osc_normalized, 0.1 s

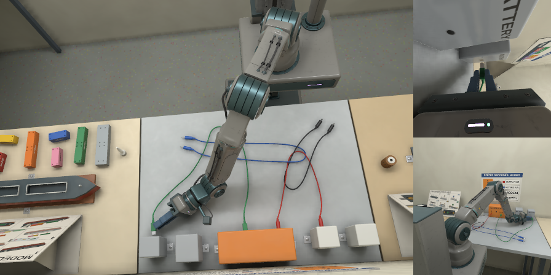R 658 -437 48, 52 -84 -16, 2 -18 98, 12. Base. Camera 771 -168 1155, -34 -9 -94, 3 99 -10

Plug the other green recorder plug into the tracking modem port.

[0.004, -0.001, 0.005, 0.000, 0.000, 0.000, 0.83, 0.000, 0.000, 0.000]
